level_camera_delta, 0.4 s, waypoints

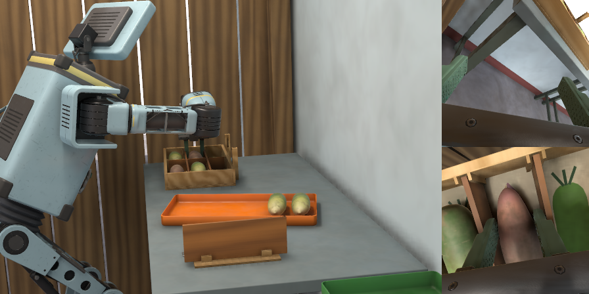R -122 540 2421, -2 95 32, 100 0 5, 43. L -535 591 2451, 96 27 -10, 7 -56 -83, 110. Base. Camera 585, -1 21 98, 100 5 0

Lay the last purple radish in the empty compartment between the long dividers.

R500502502500500500490 L500500500 B500500500
